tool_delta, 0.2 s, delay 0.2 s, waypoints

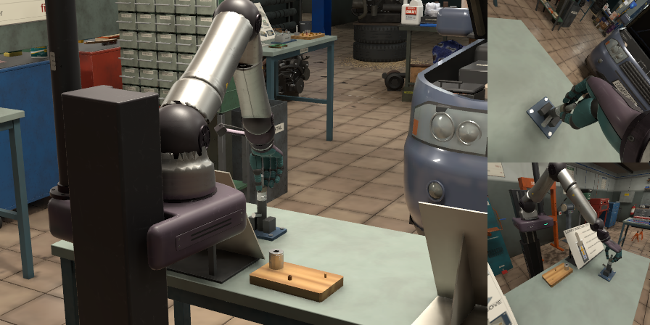R 34 642 2053, 0 100 2, 20 -2 98, 19, tips 15 27 125, 21 60 126, 5 62 126, -13 54 122, -28 55 109. Base. Camera 1619, 0 27 96, 100 2 0

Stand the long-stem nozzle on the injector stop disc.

R500501499500500500529t500485500i500520499m500516500r500521500l499520501 B500500500
